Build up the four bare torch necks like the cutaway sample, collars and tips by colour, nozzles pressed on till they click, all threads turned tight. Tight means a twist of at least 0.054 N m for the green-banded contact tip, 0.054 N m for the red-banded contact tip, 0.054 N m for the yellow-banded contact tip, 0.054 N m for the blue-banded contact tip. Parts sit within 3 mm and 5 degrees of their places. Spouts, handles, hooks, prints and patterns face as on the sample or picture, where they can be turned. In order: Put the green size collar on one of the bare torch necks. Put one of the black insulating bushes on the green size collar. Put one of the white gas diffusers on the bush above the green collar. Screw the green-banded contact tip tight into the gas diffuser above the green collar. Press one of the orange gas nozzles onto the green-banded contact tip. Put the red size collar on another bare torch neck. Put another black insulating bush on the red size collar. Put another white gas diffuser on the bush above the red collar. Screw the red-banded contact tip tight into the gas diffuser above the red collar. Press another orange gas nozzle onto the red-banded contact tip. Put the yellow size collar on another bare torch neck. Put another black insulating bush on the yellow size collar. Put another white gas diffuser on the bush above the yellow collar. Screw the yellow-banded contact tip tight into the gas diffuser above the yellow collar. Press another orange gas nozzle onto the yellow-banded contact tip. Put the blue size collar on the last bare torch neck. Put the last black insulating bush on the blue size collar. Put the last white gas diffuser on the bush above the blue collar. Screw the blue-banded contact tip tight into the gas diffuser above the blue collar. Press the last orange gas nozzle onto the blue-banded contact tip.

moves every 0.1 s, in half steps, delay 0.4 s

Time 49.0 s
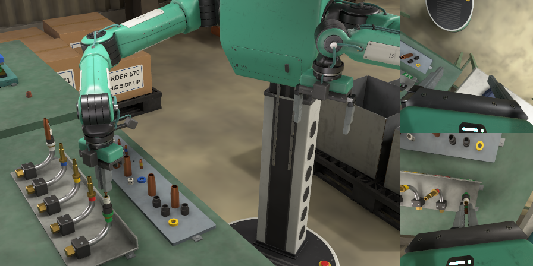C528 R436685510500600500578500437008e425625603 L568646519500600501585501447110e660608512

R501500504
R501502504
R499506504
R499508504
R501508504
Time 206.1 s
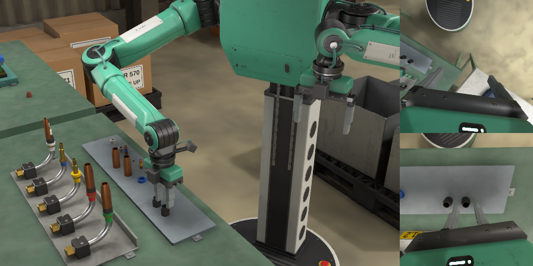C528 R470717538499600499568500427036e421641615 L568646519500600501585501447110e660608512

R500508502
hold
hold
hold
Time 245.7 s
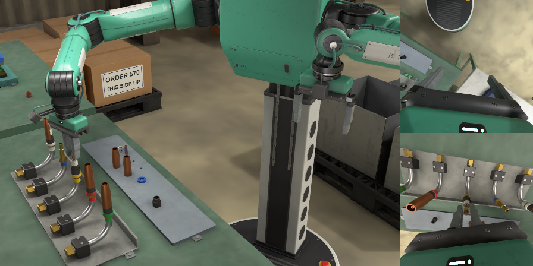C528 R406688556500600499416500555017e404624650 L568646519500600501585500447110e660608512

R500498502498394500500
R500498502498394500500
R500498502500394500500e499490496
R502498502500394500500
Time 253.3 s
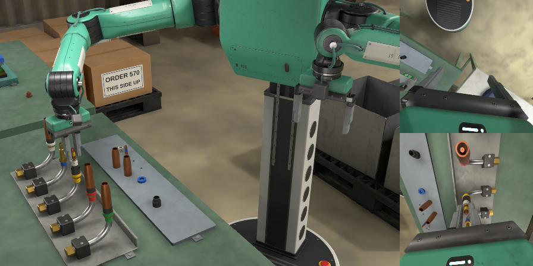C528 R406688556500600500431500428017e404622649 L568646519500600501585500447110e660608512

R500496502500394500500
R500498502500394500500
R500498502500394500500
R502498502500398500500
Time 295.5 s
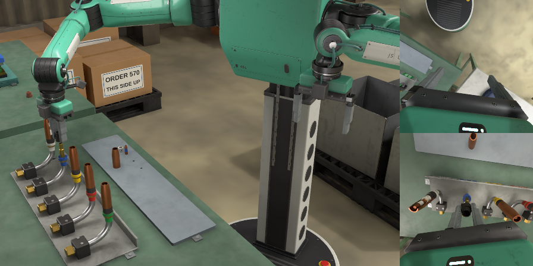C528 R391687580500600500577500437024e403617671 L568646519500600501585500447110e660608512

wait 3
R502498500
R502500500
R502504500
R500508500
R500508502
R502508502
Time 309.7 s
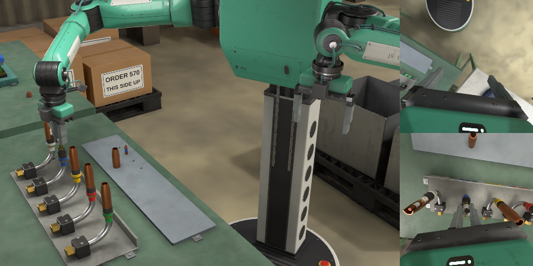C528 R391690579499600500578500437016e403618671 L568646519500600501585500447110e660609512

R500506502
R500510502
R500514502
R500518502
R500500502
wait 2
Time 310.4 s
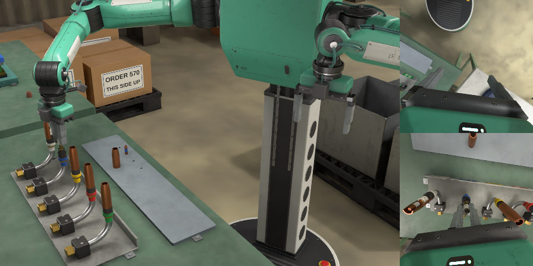C528 R391690579499600500578501437016e403618670 L568646519500600501585501447110e660609512

hold
hold
hold
R501500506
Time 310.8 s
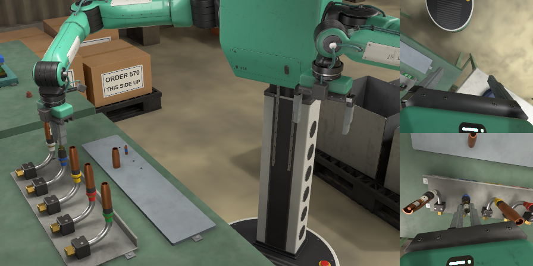C528 R391690579500600500578500437016e403618670 L568646519500600501585500447110e660609512

R501498508
R499498508
R499498504
R498498502
hold
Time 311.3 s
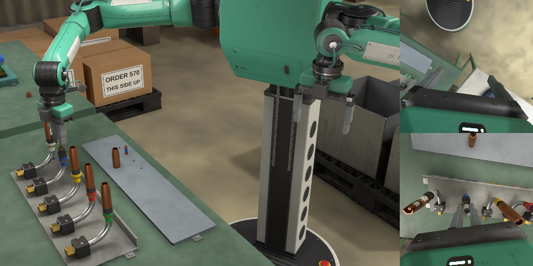C528 R391690579499600500578500437016e403618671 L568646519500600501585500447110e660609512

R500498500
R502498500
hold
R505498503
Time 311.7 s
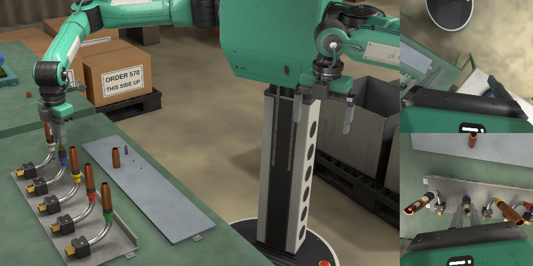C528 R391690579500600500578500437016e403618671 L568646519500600501585500447110e660609512

hold
R503498506
hold
R501498506
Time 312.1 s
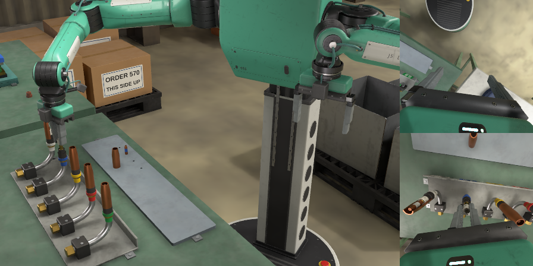C528 R391690579499600500578500437016e403618671 L568646519500600501585500447110e660609512

hold
R501498504
R501502504
R500506502
R500508502
R501508504
R501508504
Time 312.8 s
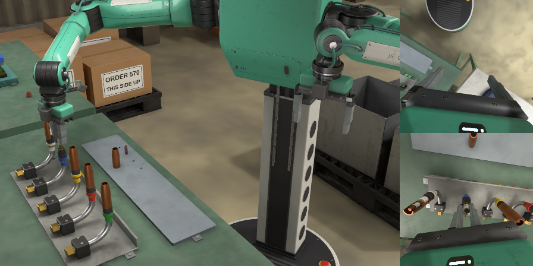C528 R391690579499600499578500437016e403618671 L568646519500600501585500447110e660609512

R501510504
R501510504
R501508504
R501506504
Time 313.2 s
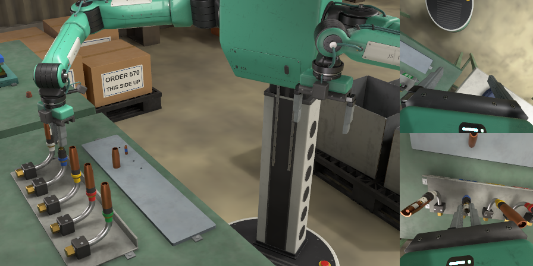C528 R391691579499600500578500437016e403619671 L568646519500600501585500447110e660609512

hold
hold
hold
R501498504500500500510
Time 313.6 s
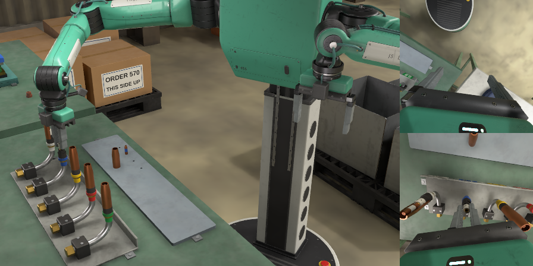C528 R391693579499600500578500437016e403620671 L568646519500600501585500447110e660609512

R501498504500500500508
hold
R502498500
R502492500
R502484502
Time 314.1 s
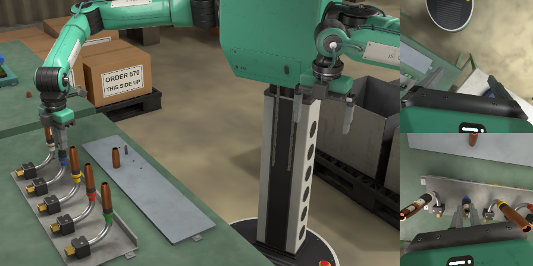C528 R391694579499600500578500437022e403620671 L568646519500600501585500447110e660609512

R507470507
R515458516
R530464531
R546486551
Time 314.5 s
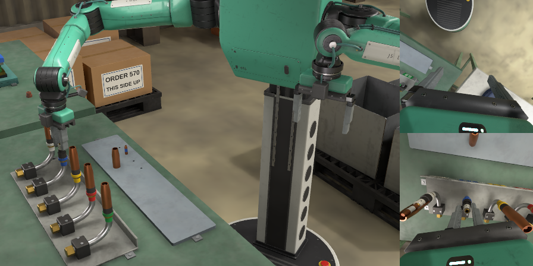C528 R391694579499600500578500437024e403620671 L568646519500600501585500447110e660609512

R558512563
R563530570
R565540572
R565540572
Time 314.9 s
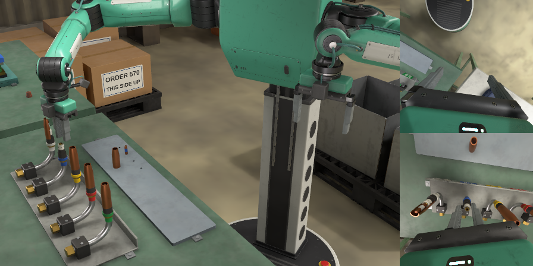C528 R394687583499600500578500437024e403617675 L568646519500600501585500447110e660609512

R567540571
R567540571
R565542570
R563542568500502500500
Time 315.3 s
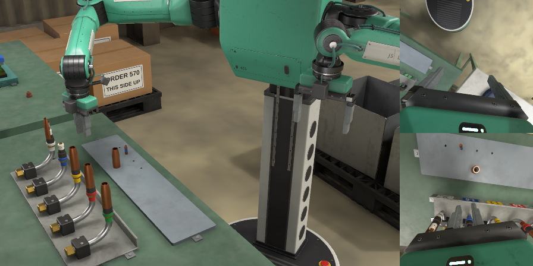C528 R407692597499600499578500437024e405617688 L568646519500600501585500447110e660609512

R555540559
R545540549
R533538535
R522534522
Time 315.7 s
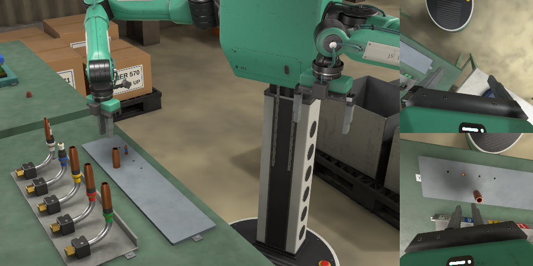C528 R421701612499600500578500437024e409617700 L568646519500600501585500447110e660609512

R512526510
R505516505
R500508502
hold
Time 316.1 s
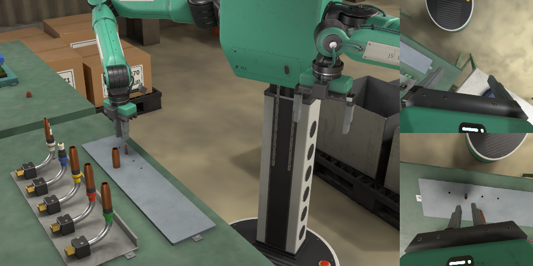C528 R431710622499600499577501437024e411617705 L568646519500600501585500447110e660609512

hold
hold
R502498502
hold
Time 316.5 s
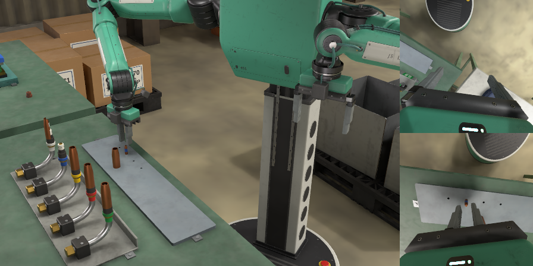C528 R432715624499600500577500437024e411618705 L568646519500600501585500447110e659609512

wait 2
R500510502
R500522502
R500530500500500498500e493506481
R502534500
R502528500
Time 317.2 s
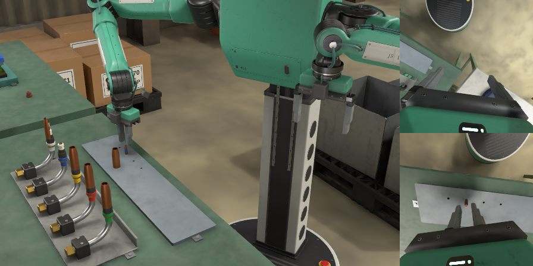C528 R432715624499600499577500437024e411618705 L568646519500600501585500447110e660609512

R503520504
hold
R502500502500498500500
hold
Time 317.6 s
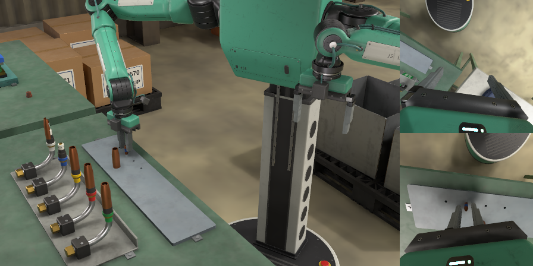C528 R432722624500600499577500437024e410620702 L568646519500600501585500447110e660609512

hold
R500498500500500500476
hold
hold
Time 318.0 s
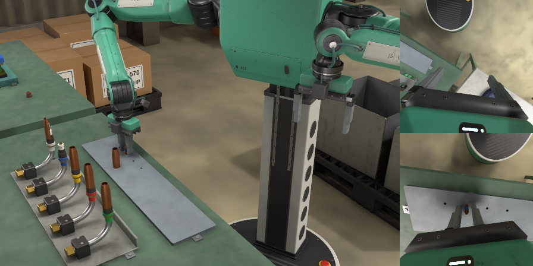C528 R432724624500600500578500437024e410620701 L568646519500600501585500447110e660609512

hold
R502496502
R502488502
R500476500
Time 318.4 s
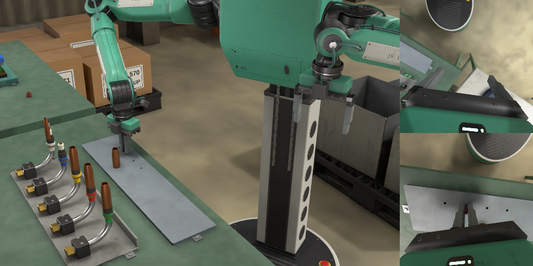C528 R432724624500600500578500437008e410621701 L568646519500600501585500447110e660609512

R492458491
R482444481
R465438462
R452438446
R444438437
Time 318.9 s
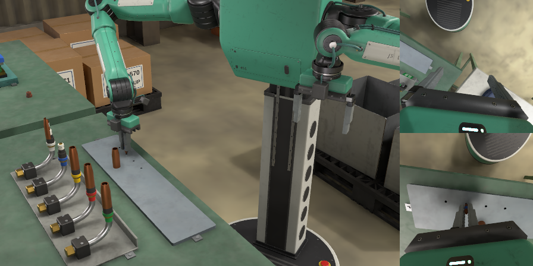C528 R432720623500600500578500437008e410620702 L568646519500600501585500447110e660609512

R440442435
R440442435
R442442435e485496448
R442442435e484492446
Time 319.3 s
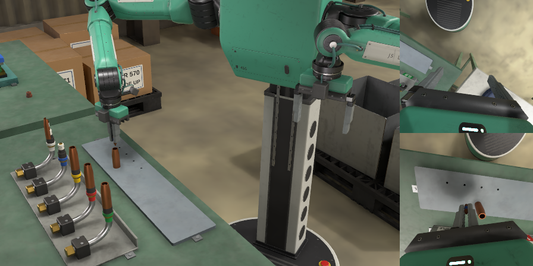C528 R423707614500600500578500437008e409618701 L568646519500600501585500447110e660609512

R440444435498502502500e486492442
R442446437
R445446439
R450458446
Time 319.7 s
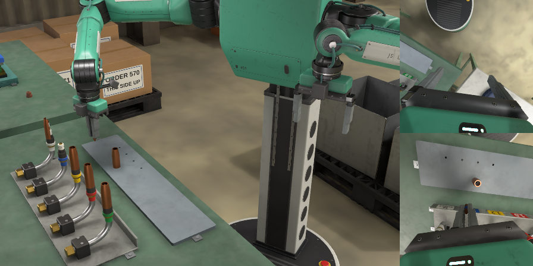C528 R410695600500600500578500437008e406617692 L568646519500600501585500447110e660609512

R457470453
R470490467500500502500
R482506479
R492512491
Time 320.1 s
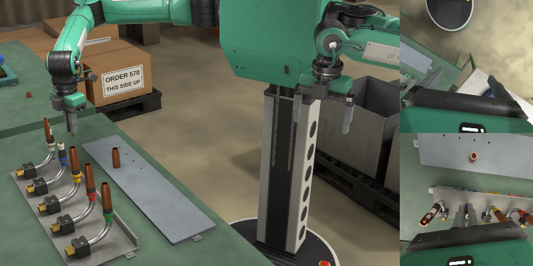C528 R397684586500600499577499437008e404616680 L568646519500600501585500447110e660609512

R500510498
R502504502
hold
hold
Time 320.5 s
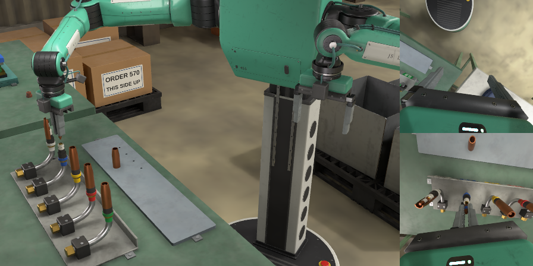C528 R391683579500600500577500437008e403616672 L568646519500600501585500447110e660609512

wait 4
R500498502
R500500502
R500502502
R500506500
R502506500
R502506502
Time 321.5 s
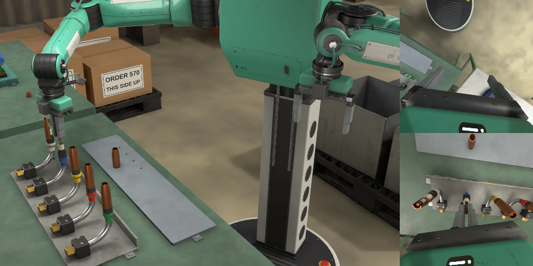C528 R391684579499600500577500437008e403617672 L568646519500600501585500447110e660609512

R502506502
R502506502
R502508502
R500498502
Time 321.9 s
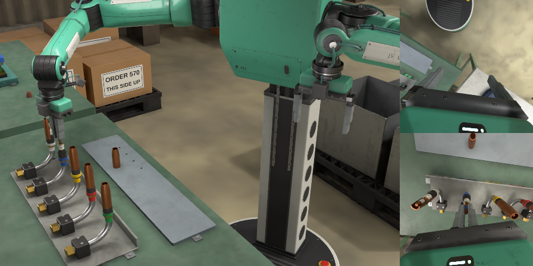C528 R391685579499600500577500437008e403617671 L568646519500600501585500447110e660609512

hold
hold
hold
hold
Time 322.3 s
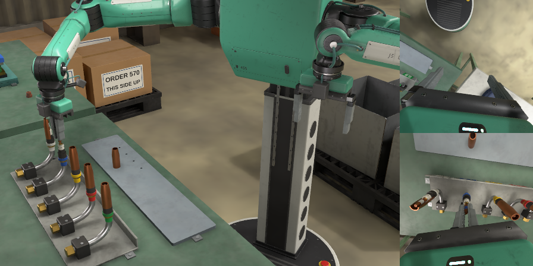C528 R391686579499600499577500437008e403617671 L568646519500600501585500447110e660609512

hold
R502498502
R504498501
R507500503
R504500501
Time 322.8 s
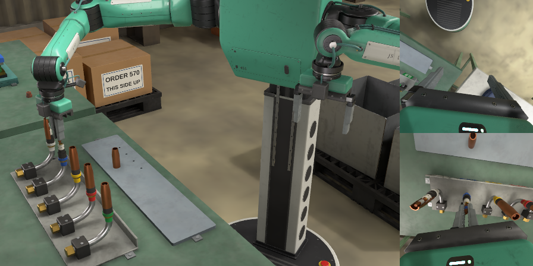C528 R390686579499600499577500437008e403617671 L568646519500600501585500447110e660609512

hold
R502498500
R502498498
R500500500
hold
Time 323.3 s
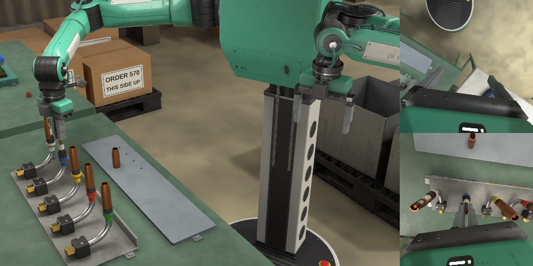C528 R391686579499600499577500437008e403617672 L568646519500600501585500447110e660609512

R502502502
R502502502
hold
hold
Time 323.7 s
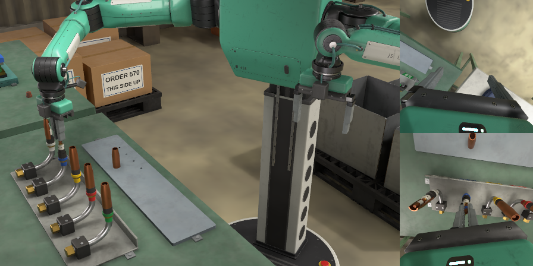C528 R391687579499600500577500437008e403618671 L568646519500600501585500447110e660609512

R502502502498530500500
R502502502498564500500
R502502502500588500500
R502502502500602500500
R502502502498608500500
R502502502500608500500e500498498
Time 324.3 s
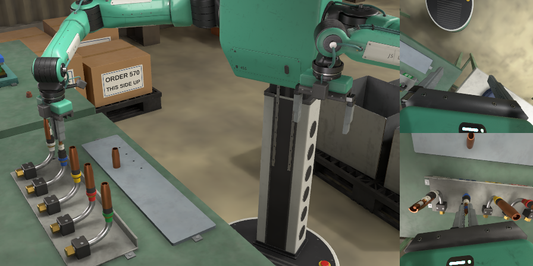C528 R391687579499600500572500430008e403618671 L568646519500600501585500447110e660609512

R502502502500608500500
R502502502500610500500
R502502502500610500500
R502502502500608500500
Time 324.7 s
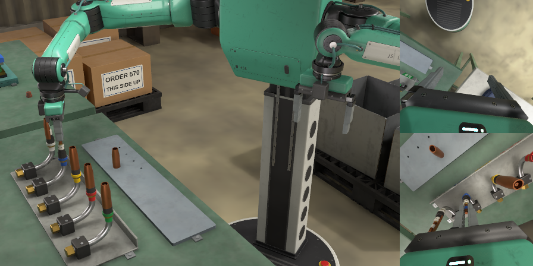C528 R391687579499600499509499400008e403619671 L568646519500600501585500447110e660609512

R502502502498608500500
R502502502498610500500e500498498
R502502502500610500500
R502502502500610500500
